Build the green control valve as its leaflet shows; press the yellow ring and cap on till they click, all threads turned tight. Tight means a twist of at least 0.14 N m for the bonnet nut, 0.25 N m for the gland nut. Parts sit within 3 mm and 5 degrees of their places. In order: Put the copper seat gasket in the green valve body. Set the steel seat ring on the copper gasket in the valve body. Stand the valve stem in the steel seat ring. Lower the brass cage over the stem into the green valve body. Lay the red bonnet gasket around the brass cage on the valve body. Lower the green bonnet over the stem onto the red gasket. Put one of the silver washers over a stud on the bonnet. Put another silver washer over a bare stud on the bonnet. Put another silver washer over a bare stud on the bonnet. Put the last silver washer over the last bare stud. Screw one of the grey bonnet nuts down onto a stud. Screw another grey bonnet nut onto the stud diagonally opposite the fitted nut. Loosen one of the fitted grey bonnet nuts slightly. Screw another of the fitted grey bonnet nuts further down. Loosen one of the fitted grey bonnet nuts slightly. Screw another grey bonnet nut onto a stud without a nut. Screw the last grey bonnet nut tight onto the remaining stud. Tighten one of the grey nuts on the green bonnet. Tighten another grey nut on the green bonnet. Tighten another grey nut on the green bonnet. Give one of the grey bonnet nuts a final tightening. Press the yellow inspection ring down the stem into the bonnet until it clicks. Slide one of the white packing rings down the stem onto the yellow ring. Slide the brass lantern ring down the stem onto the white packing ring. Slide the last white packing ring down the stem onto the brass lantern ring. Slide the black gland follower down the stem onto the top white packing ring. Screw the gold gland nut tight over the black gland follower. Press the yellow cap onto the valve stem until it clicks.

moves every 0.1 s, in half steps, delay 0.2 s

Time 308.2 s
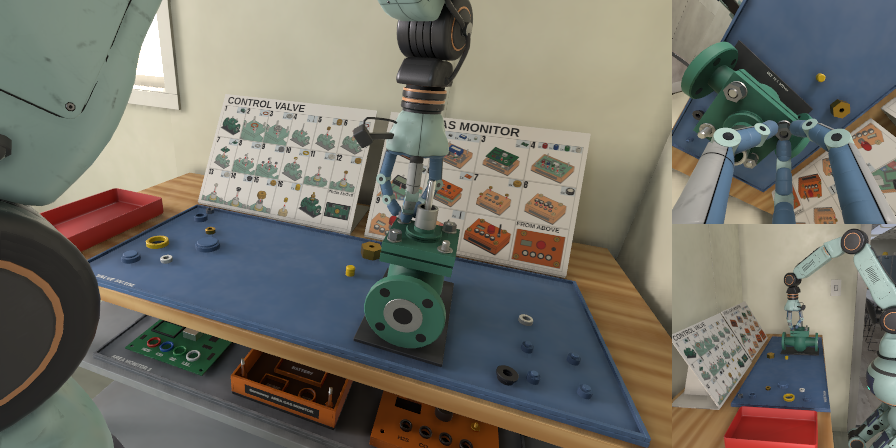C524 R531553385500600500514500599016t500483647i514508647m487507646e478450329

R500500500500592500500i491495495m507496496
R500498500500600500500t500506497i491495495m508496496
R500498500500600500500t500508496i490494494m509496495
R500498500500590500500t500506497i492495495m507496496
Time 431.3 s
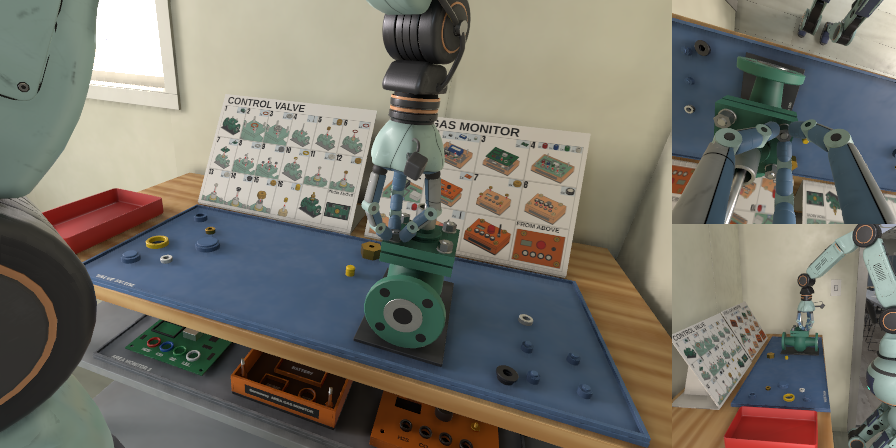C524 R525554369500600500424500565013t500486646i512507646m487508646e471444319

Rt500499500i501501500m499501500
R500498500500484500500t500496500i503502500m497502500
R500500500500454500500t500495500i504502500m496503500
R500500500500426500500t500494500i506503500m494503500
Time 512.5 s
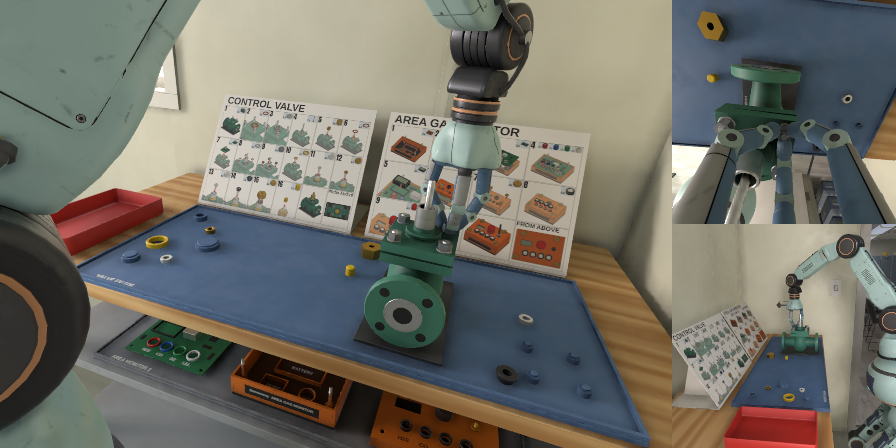C524 R547554379500600500572500430010t500487646i512506645m489507645e486454330

R502498499500510500500
R502498499499510498500
R502498499499512498500
R503498501500514500500m533477467
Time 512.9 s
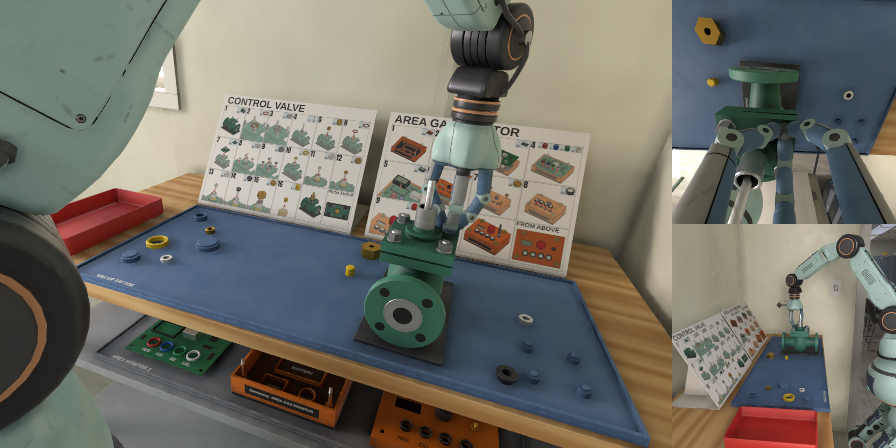C524 R547554379500600500567500426010t500487646i512506645m490507645e487454330

R503498501500514500500
R503498501500514500500
R503498501500512500500i462482466m532475467
R503498501500508500500
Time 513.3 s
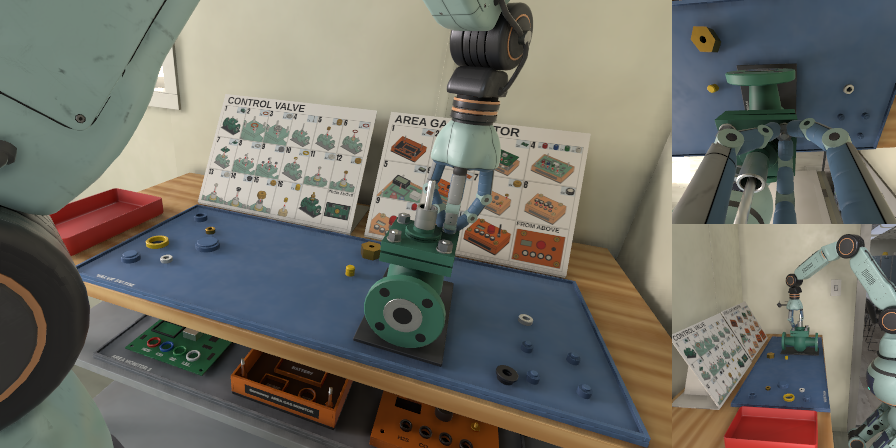C524 R547554379500600500560500420010t500487646i513505645m491508645e486454330

hold
Ri461483466
hold
R503498501500504500500
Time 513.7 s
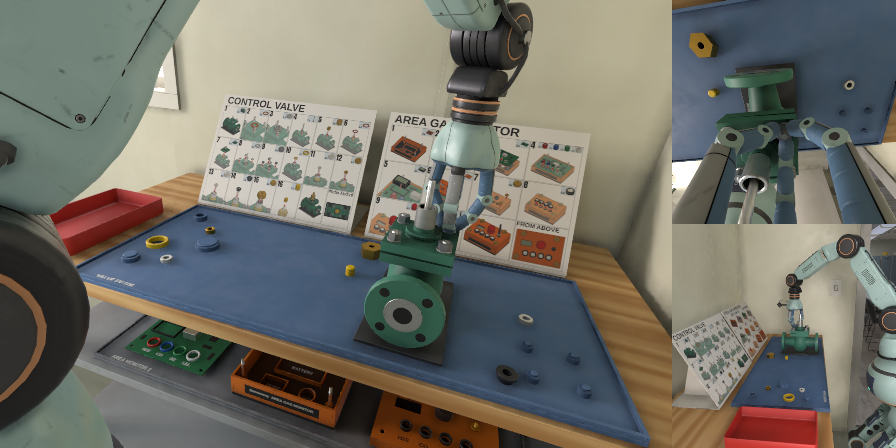C524 R547554379500600500556500417010t500487646i513504645m491508645e486454330

R503498501500510500500i461484465m531473467
R503498501500516500500
hold
hold
Rt501532477i460486465m530472467
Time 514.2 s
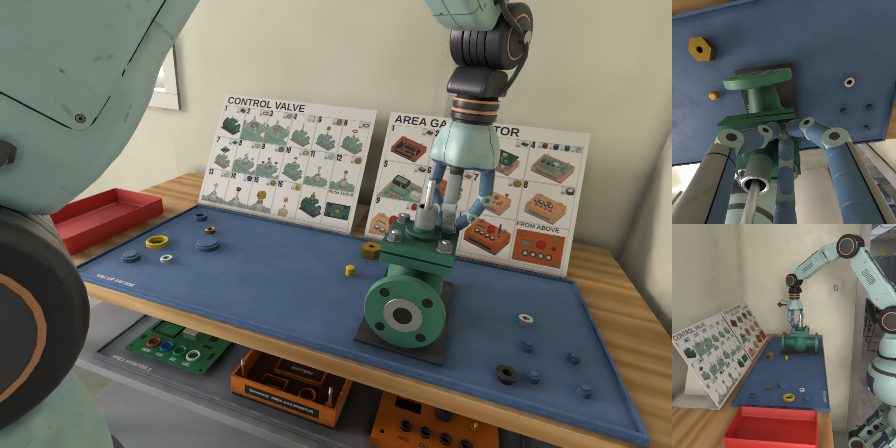C524 R547554379500600500551500414010t500487646i514504645m491508645e486454330

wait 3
Rt501532477i459487465m529471467
Rt501532477
Rt501532478m529470467
Rt501532478
Rt501532478
Rt501532478i458488465
Rt502532477m528469466
Rt502532477
Rt502532477
Rt502532477
Rt502532477
R503498501500504500500t502532477i458488464m528469466
R503498501500510500500t502532477i458489464m528468466
R503498501500514500500t502532477
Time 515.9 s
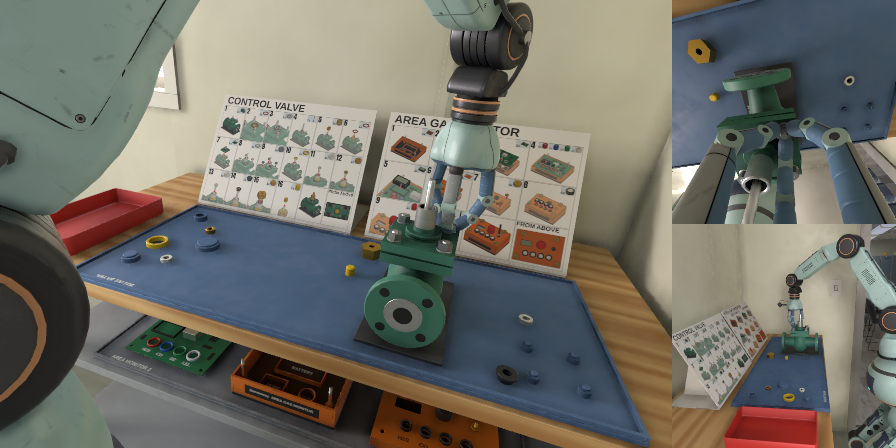C524 R547554379500600500551500414010t500487646i513504645m491508645e486454330

R503498501500512500500t502532477
Rt502532477
Rt502532477m527467466
Rt502532477i457490464
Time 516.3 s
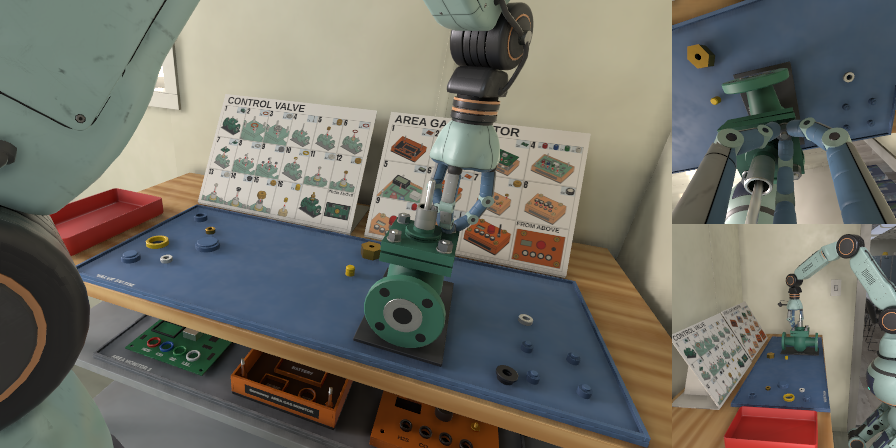C524 R547554379500600500545500411010t500487646i513504645m491508645e486454330

Rt502529480i459488466m528470468
Rt501514492i481493489m516485488
Rt500499500i500500501m500500501
Rt500498500i502502500m498501500
Rt500496500i503503500m496502500
Rt500495499i504505499m494502499
R500500500500502500500t500495500i503505501m493501500
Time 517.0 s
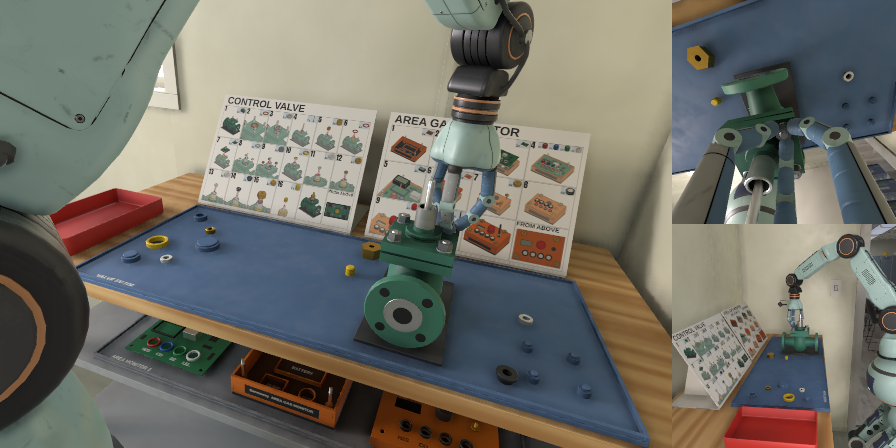C524 R547554379500600500545500411014t500484647i515504646m490509646e486454330

Rt500497500
Rm497500501
hold
hold
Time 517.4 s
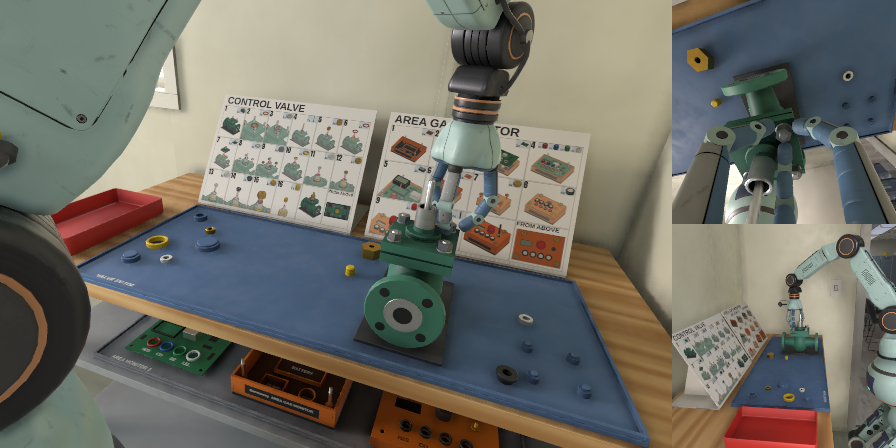C524 R547554379500600500544500410026t500479646i518510647m482511646e487454330

R500494500500472500500
R500486500502450499500
R500478500502464499500
R499468498500484500500
R497452499500482500500
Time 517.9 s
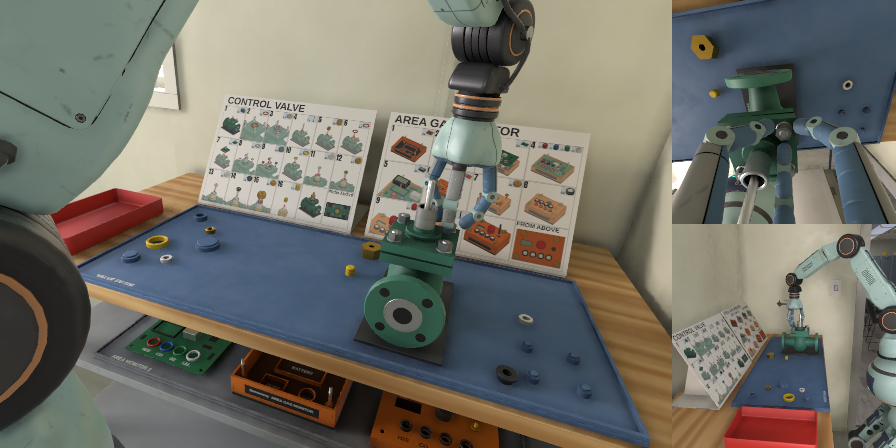C524 R547552379500600500560500420027t500478646i519510647m481511647e486454329

R494438496500468500500
R483428492500452500500
R470430487500442500500
R460446483500438500500
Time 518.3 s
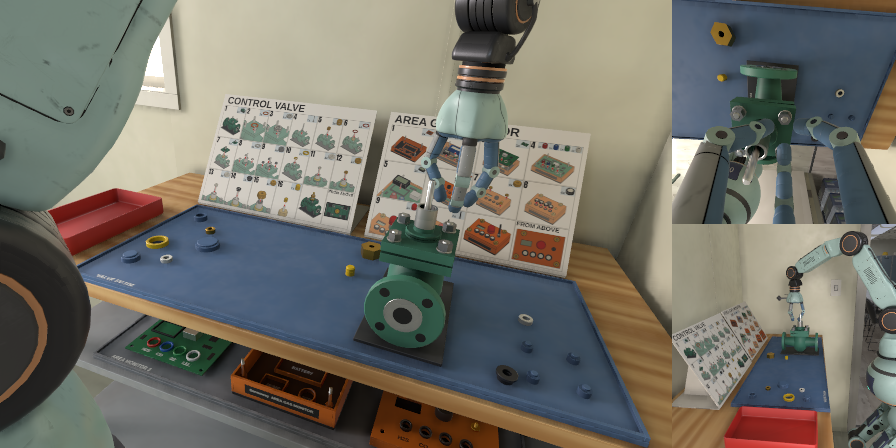C524 R547542379500600501573500432027t500478646i519510647m481511647e483451326

R454464481498436501500
R453482479498438501500
R451496478500436500500
R451516478501436502500
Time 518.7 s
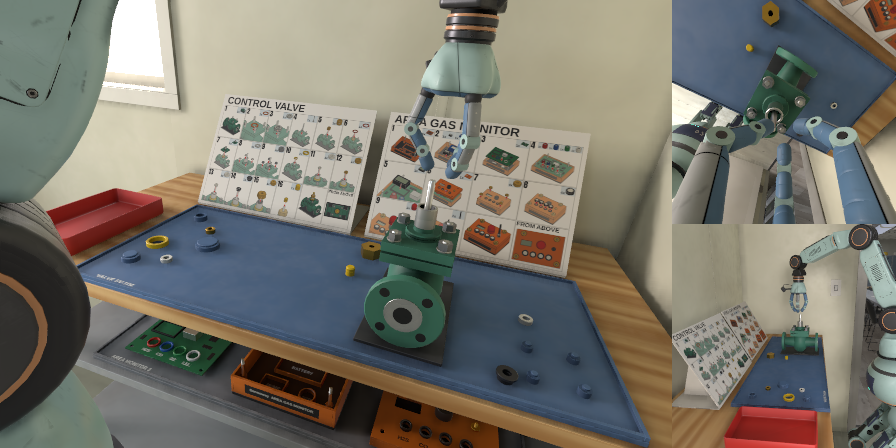C524 R540531376501600501594500466027t500478646i519510647m481511647e474446320

R456536480499438503500
R467558486498440501500
R478572490500446500500
R487566495500458500500
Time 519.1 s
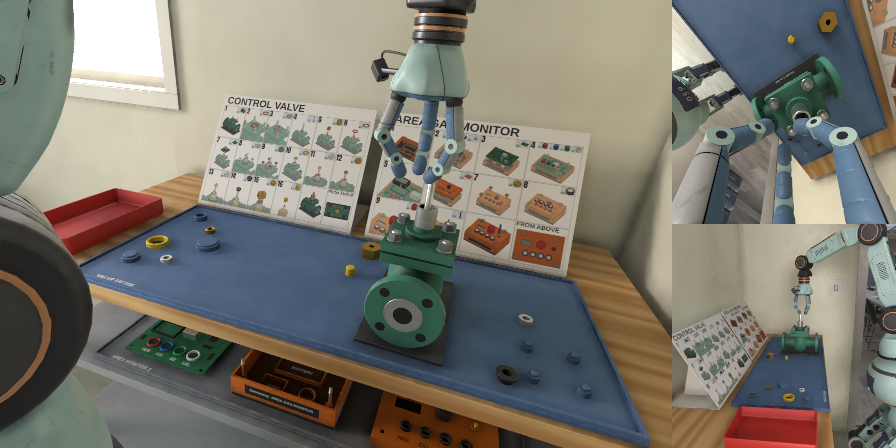C524 R528533370500600500598500520027t500478646i519510647m481511647e467442315

R495552498500470500500
R497528499500486500500
hold
hold
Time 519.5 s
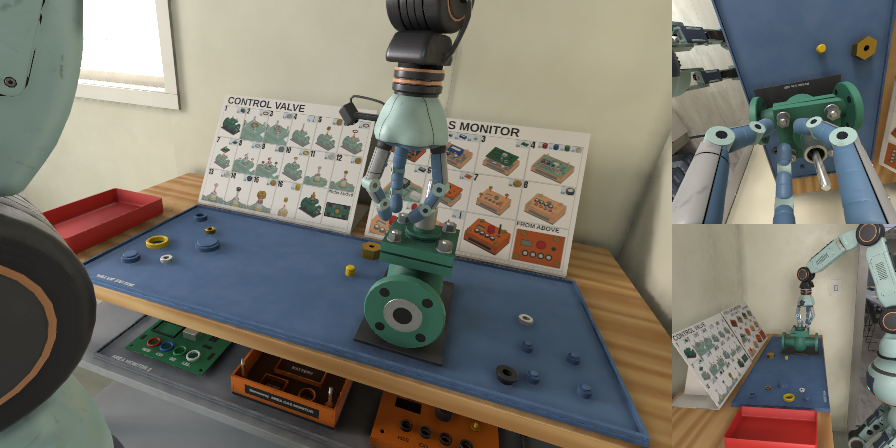C524 R525547369500600500586500551027t500478646i519510647m481511647e469443317

hold
R501510502500488500500
R501522502500478500500
R500526500500484500500
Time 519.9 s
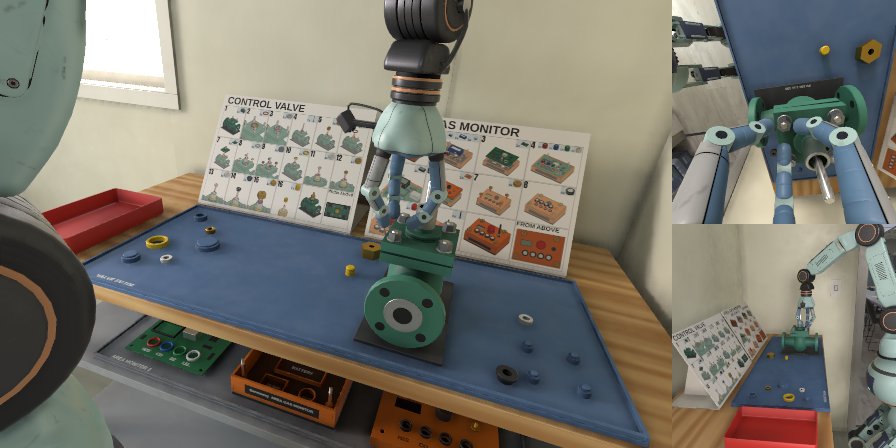C524 R524548369500600500585500552027t500478646i519510647m481511647e469443317

R499522498500492500500t500504501i495497500m505497500
R499512498500486500500
R500504500500476500500t500505500i495497500m505497500
R501500502500478500500t500506500i495497500m505497500
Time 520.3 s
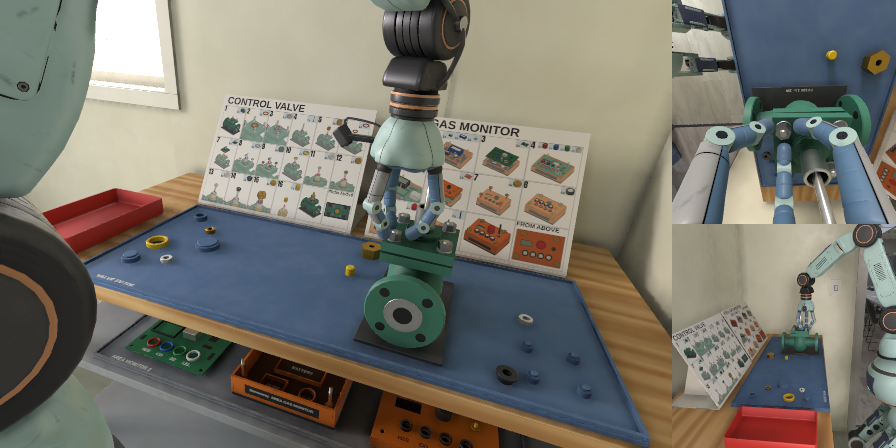C524 R525553369500600500579500562027t500479646i518510647m481511647e471444319

R501500502500484500500t500506500i495497500m505497500
R500500500t500501499i498499499m502499499
Rt500513492i483490489m517490489
Rt500525483i469482474m531482474
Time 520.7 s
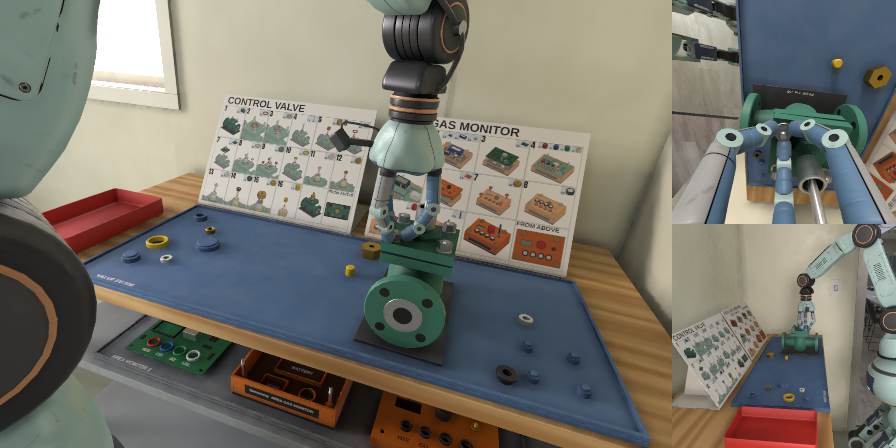C524 R525554369500600500568500573014t500485648i513507648m487508648e471444319

Rt500532477i462478462m538478463
Ri463479464
hold
Rt500530479m537479465
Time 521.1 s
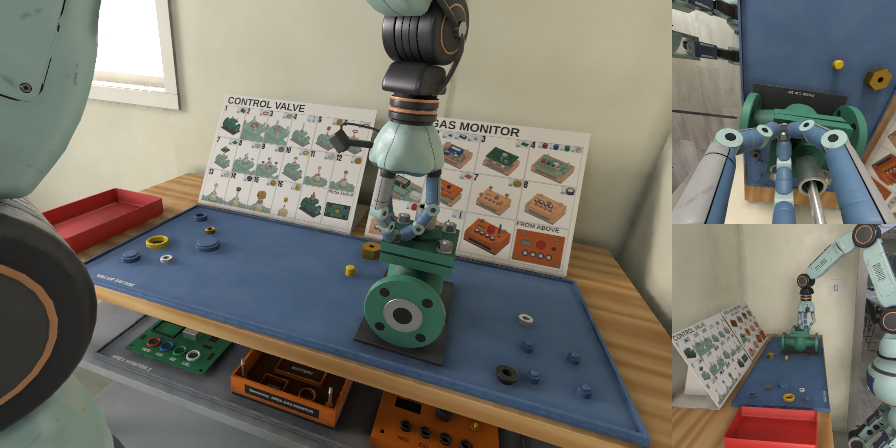C524 R525554369500600500568500574010t500487645i511506646m489507646e471444319

R500498500500502500500
R500498500500504500500
R500498500500506500500
R500498500500508500500
R500498500500508500500
R500498500500508500500
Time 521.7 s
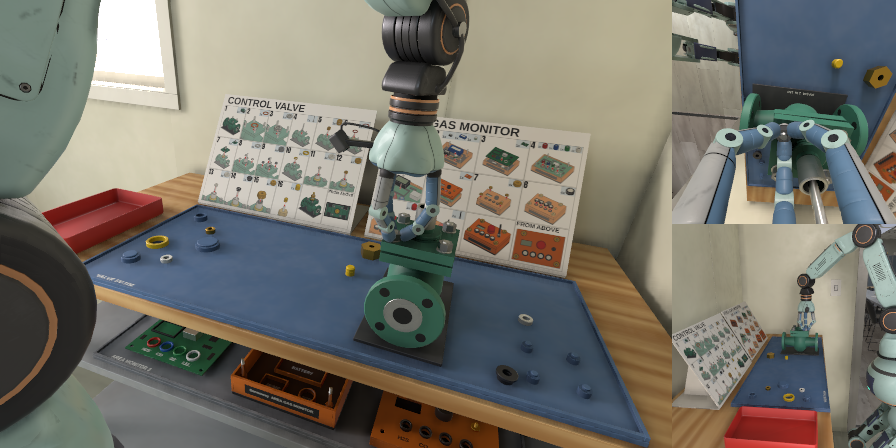C524 R525554369500600500570500572010t500487645i511506646m489507646e471444319

R500498500500508500500
R500498500500510500500
R500498500500512500500
R501498502500512500500
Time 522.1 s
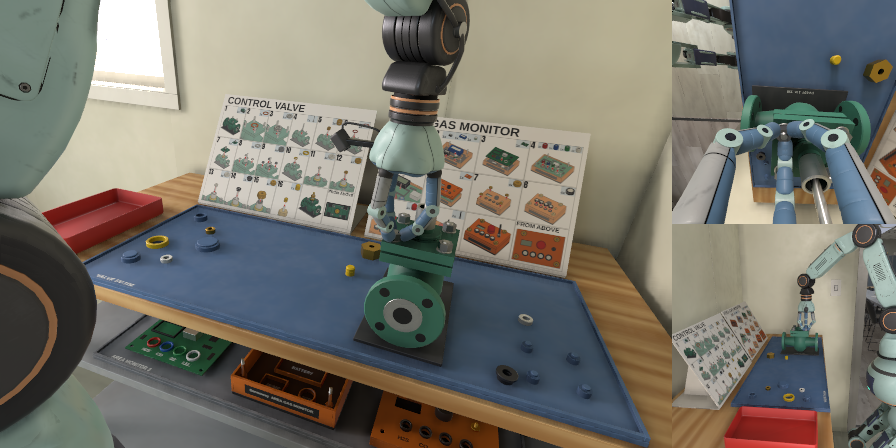C524 R525554369500600500574500567010t500487645i512505646m490508646e471444319

R501498502500514500500i461481464m534476466
R498498501500514500500
R499498503500512500500
R499498503500508500500
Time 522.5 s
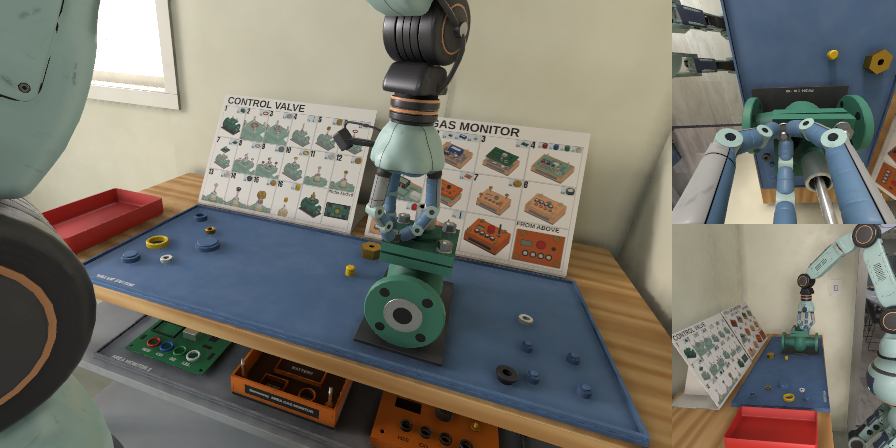C524 R525554369500600500580500560010t500487645i513504646m491508646e471444319

hold
hold
Ri460483464m532474466
hold
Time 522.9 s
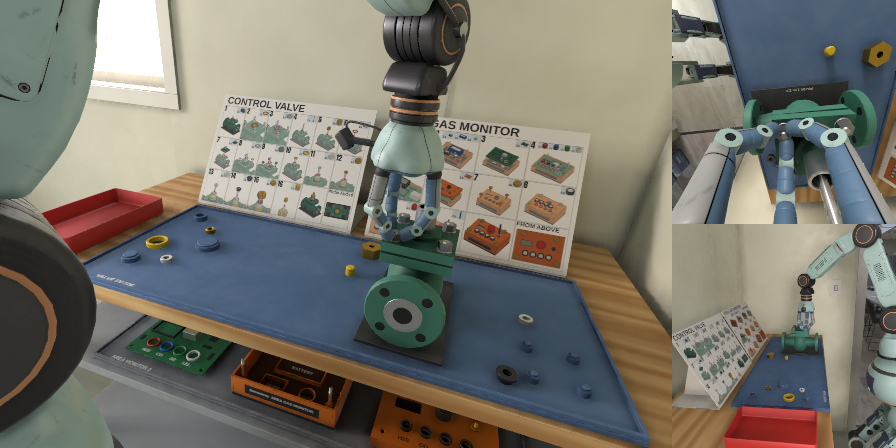C524 R525554369500600500583500556010t500487645i513504646m491508646e471444319

hold
Ri459484464
hold
hold
Rt501530479m532473466
hold
Rt501530479i459485464
hold
Rt501530479i459485463m531472465
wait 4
R499498503500510500500t501530479i458486463m531472465
R499498503500518500500
R499498503500514500500
hold
Rt501530479i457487463m530470466
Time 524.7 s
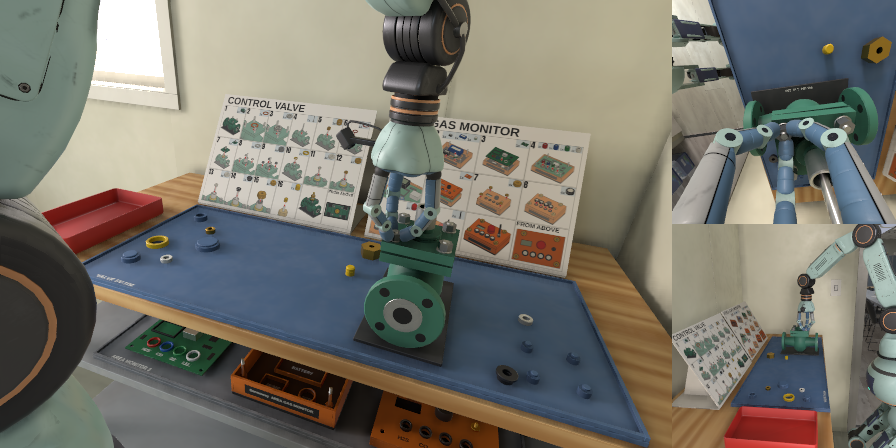C524 R525554369500600500586500551010t500487646i513504646m491509646e471444319

Rt501530479
Rt501530479m530469465
Rt501530479i457488463
Rt502530479
Rt502530479i457488462m529469465
Rt502530479
Rt502530479m529468465
Rt502530479i456489462
Rt502530479
Rt502530479
Rt502530479
Rt502530479m529467465
Rt502530479
Rt502530479i456490462
Rt502530479
Rt502530479m529467464
Rt502530479
Rt502530479m528466464
Rt502530479i455490462
Rt502530479
Rt502530479i455491462
Rt502530479
Rt502530479m528466464
Rt502530479
Rt503530479
Rt503530479m528465464
Rt503530479
Rt503530479
Rt503530479i455492462
Rt503530479
Rt503530479
Rt503530479
Rt502518490i469492479m521477480
Rt500502499i497499499m502497499
Rt500498500i501501500m498501500
R500498500t500497500i503503500m497501500
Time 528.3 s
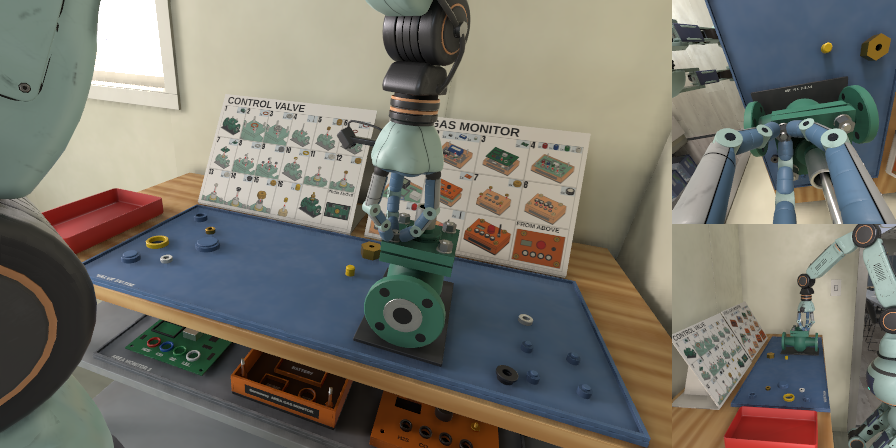C524 R525554369500600500587500550010t500486646i512504646m490508646e471444319

Rt500495500i505505500m494502500
R500500500t500494500i505506500m493501500
Rt500497500i503504500
Rm497500500
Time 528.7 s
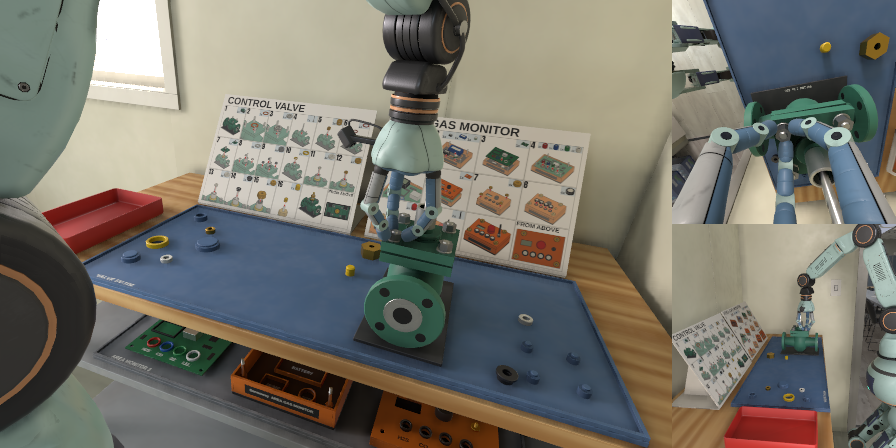C524 R525554369500600500587500549019t500482646i516507646m486510646e471444319

hold
hold
R500494500500510500500
R500488500500518500500
R500480500500512500500
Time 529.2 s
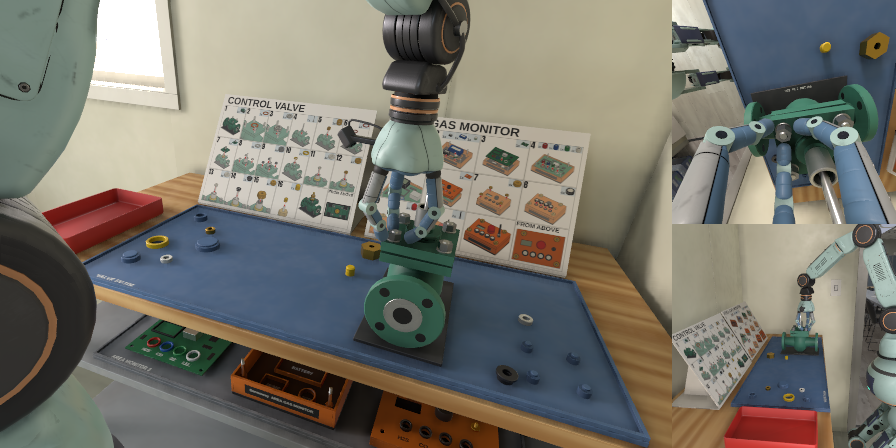C524 R525554369500600500587500548027t500478646i519510646m481511646e471444319

R500478500
R499484498
hold
R500500500
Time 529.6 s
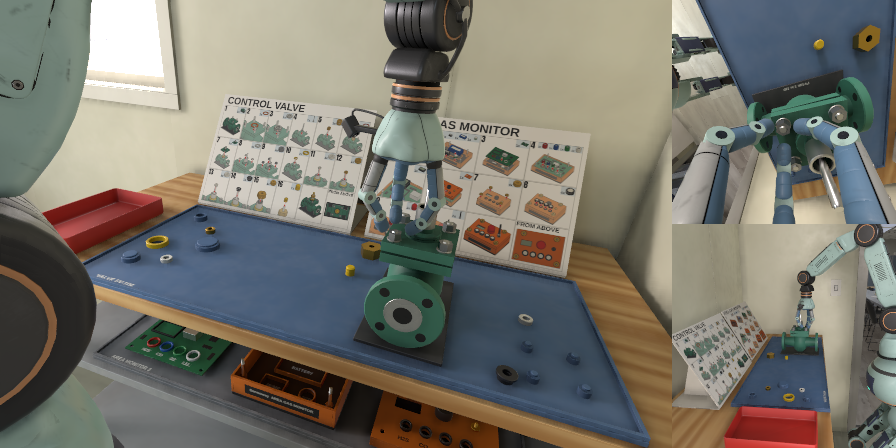C524 R525550369500600500591500541027t500478646i519510646m481511646e470444318

hold
hold
Rt500491503i507505503m493504503
Rt500473506i524514506m476514506
Rt500453503i541524503m459524503
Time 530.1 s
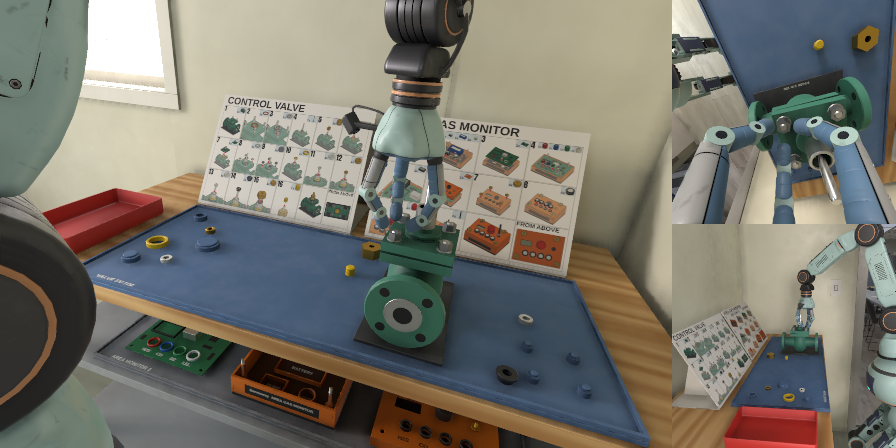C524 R525549369500600500591500541028t500478646i519511647m481511647e469443318

Rt500453498i543525497m457525497
Rt500469495i530517494m470517494
Rt500483495
hold
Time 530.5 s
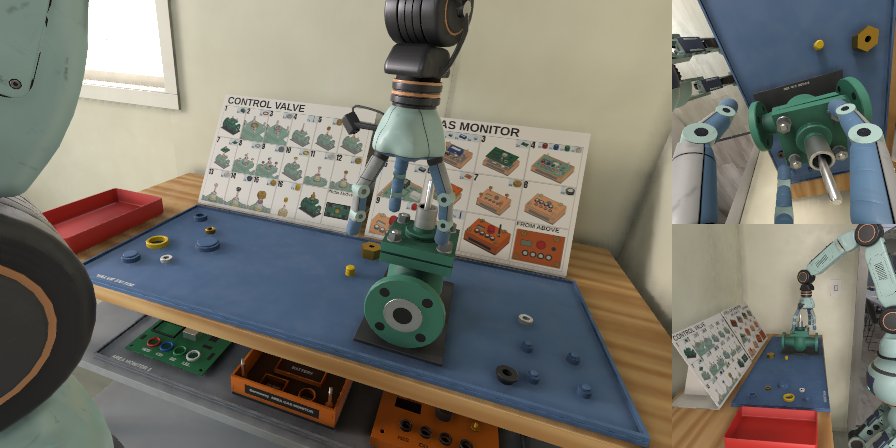C524 R525549369500600500591500541115t500433651i556532652m444532652e469443318

Rt500497499
Rt500501500
R498498501t500507500i495497500m505497500
R493484503t500513500i490494500m510494500
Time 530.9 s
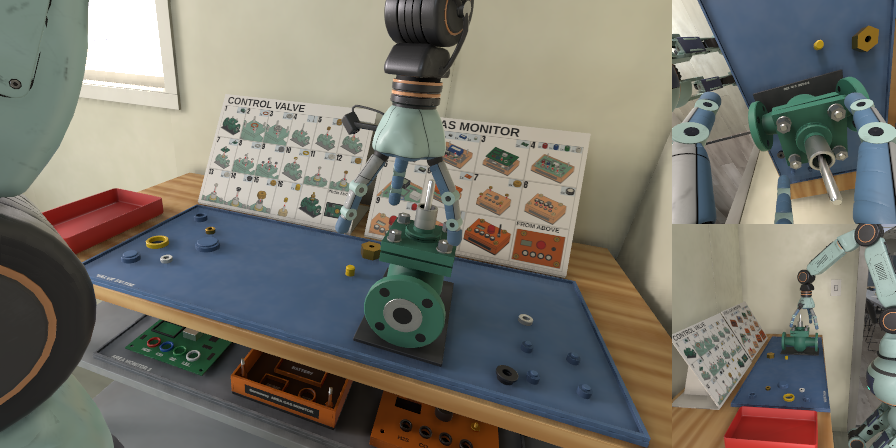C524 R525549369500600500591500541142t500417646i570541647m429541647e469443318

R482470508t500512500i490494500m510495500
R457476521t500509500i491495500m509495500
R431492533500498500500t500506500i491495500m509495500
R419506538t500505500i491495500m509495500
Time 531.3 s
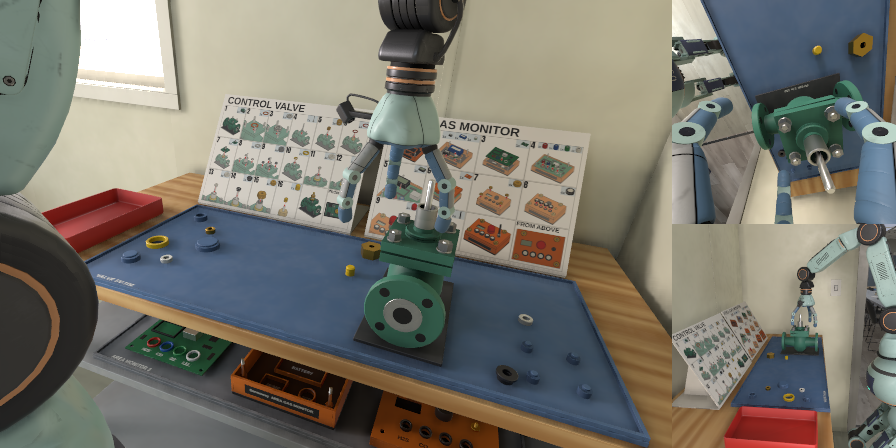C524 R521545371500600500591499541123t500430647i560535647m440535647e468443316

R412516539500498500500t500505500i491495500m509495500
R412524539501496502500t500507500i491495500m509495500
R414528538t500508500i491495500m509495500
R413532541501498502500t500508500i490495500m509494500
